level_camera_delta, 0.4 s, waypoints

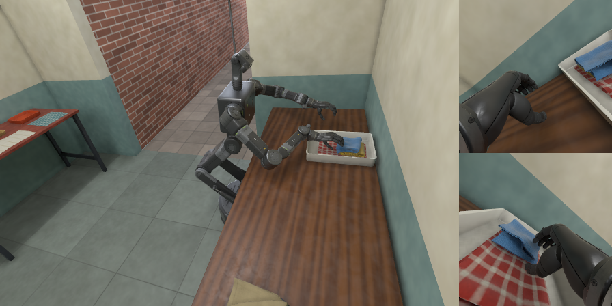R 535 932 1262, 60 79 -16, 75 -62 -25, 52, tips 15 14 124, 21 81 125, 4 81 125, -13 82 122, -27 84 109. L 568 873 1521, 46 87 -20, -82 50 27, 59, tips 15 -10 125, 21 -84 126, 4 -84 126, -13 -84 122, -27 -86 109. Base. Camera 986, -8 58 81, 99 13 0

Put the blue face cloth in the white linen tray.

R502502499500500499498t500500500i500499500m500498500r500498500l500497500 L500500500500500500501t500500500i500500500m500500500r500500500
